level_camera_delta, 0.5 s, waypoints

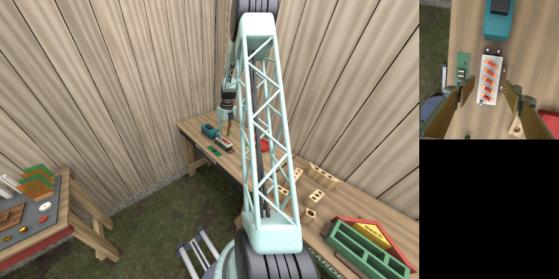R 114 634 883, 0 100 -1, 80 1 60, 74. Base. Camera 740, 0 60 80, 100 0 0

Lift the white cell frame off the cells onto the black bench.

R500513500501500499500 B500500500
